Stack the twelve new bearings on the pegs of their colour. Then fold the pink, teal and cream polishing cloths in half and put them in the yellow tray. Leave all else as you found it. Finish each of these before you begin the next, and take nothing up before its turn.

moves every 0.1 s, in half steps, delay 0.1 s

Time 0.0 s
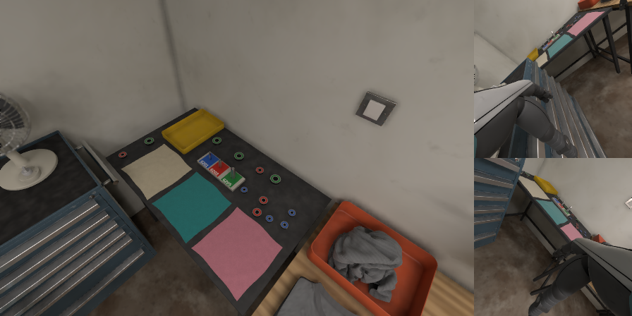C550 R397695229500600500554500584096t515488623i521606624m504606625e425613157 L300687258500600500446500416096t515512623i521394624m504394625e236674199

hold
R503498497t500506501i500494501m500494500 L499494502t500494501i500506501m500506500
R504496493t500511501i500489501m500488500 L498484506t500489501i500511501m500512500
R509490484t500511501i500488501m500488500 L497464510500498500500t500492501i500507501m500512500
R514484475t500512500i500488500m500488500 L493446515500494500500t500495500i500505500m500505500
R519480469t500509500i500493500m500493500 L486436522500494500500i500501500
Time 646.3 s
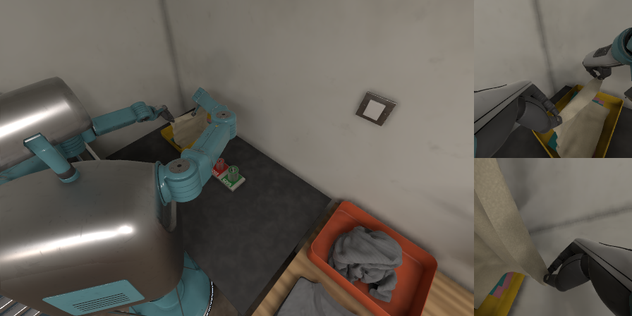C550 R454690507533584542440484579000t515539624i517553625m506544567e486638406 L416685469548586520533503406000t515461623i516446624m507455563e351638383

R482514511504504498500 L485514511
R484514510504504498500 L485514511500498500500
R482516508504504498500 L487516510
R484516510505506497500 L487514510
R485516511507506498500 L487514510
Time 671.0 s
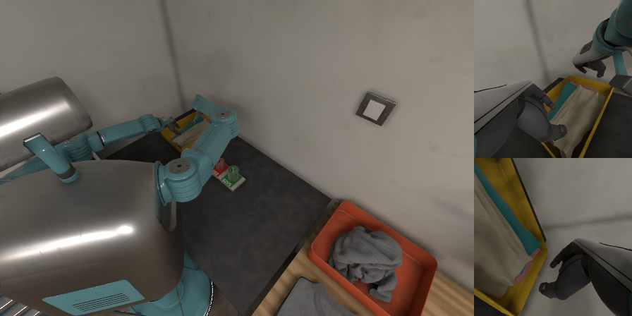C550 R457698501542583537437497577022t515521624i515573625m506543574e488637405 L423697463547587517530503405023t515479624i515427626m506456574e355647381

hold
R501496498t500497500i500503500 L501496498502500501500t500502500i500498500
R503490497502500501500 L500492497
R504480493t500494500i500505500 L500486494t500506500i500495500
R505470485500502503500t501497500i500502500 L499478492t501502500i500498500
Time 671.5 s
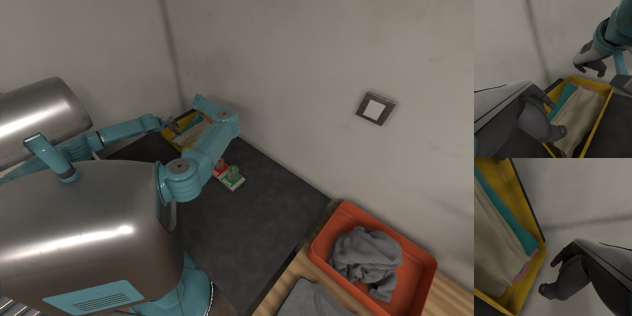C550 R457696500542583538437496577027t515518624i515576625m506543574e490636405 L423695462546587518530504405026t515482624i515425626m506456574e353646381

R505460478500504503500t501494500i500505500 L501468490503502500500t501506500i500494500
R509454474500504503500t500498500i500502500 L500464487t500502500i500498500
R511454472500504503500t500494500i500506500 L500466484502502501500t500507500i500493500
R510458469500504503500t500498500i500502500 L500468484503502503500t500502500i500498500
R509462468500506503500t500493500i500506500 L503470484t500507500i500494500
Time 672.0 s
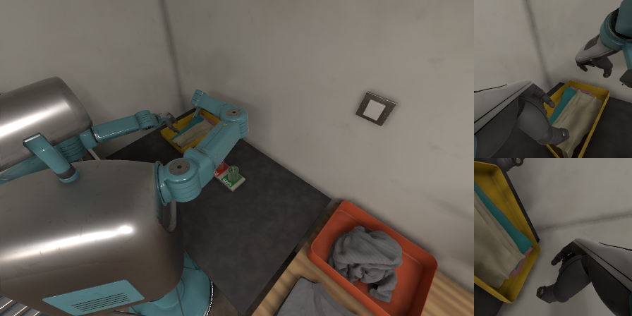C550 R459685494541583537439494579035t515512624i515582625m506543574e497632402 L423687459546587519529506404036t515488624i515418626m506456574e349644382

R510466467500506503500t500498500i500502500 L502474483503502500500t500502500i500498500
R513468466502504504500t500493500i500507500e533480481 L503476481503502500500t500507500i500493500
R513470464502504504500t500498500i500502500 L503478481503502503500t500502500i500498500
R513472461502506504500t500493500i500506500 L503478481t500507500i500493500
R514472459499506504500t500498500i500502500 L504480483502500501500t500503500i500497500e493484505
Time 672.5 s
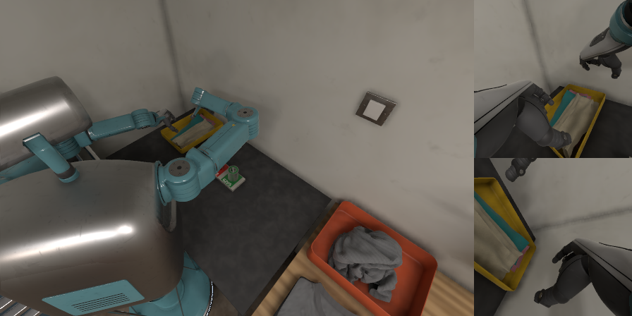C550 R462676483539584537444490582045t515505625i515588625m506543574e508627395 L423680454545587521527509404046t515495624i515411626m506456574e345641383

R517472459499506504500t500493500i500507500 L506480481503500503500t500507500i500493500
R515472458500506506500t500497500i500503500 L507480480503502503500t500504500i500497500
R515474455500506506500t500493500i500507500 L505480478503502503500t500507500i500494500
R516476453499506504500t500497500i500503500 L504482480t500504500i500497500
R519478453499508504500t500494500i500506500 L506484481502500504500t500506500i500495499
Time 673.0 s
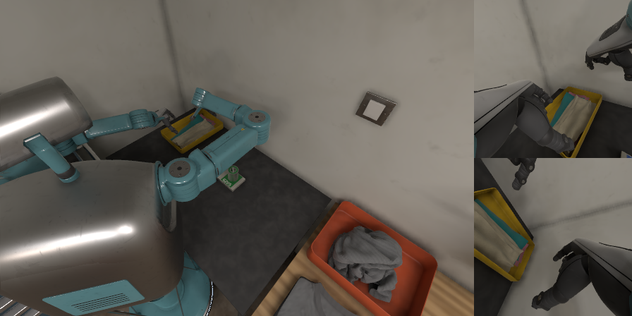C550 R466669471537586535449487585058t515497625i515597625m506543574e517626387 L425675449544587523526512404059t515504624i515403626m506456574e343638384

R520480452502508504500t500497500i500503500 L507484480502500504500t500503500
R520482449500506506500t500495499i500505499 L510486477502502504500t500505499i500495499
R520484446500506506500 L508488478502502504500t500502500i500498500
R520486446500508506500t500496499 L508492478502500504500t500503499i500497499
R520490446500508506500 L510494477502500504500
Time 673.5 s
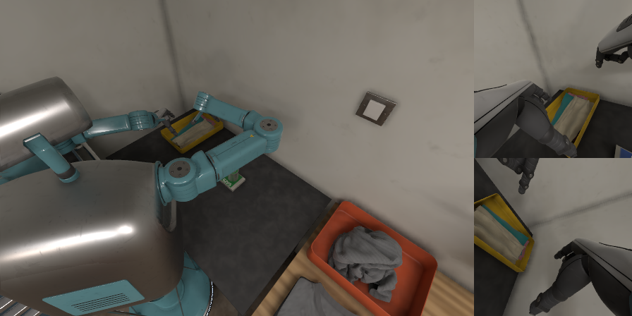C550 R471664457535587534455484588067t515490624i515603625m506543574e525625377 L426671443541588525525515404067t515509624i515398625m506456574e343636384

R518494452499506504500t500499500 L510496479502500504500
R514496462499504504500 L507496482502500504500
R509496474499504504500 L503498490
R506498484 L502500494
L503500497
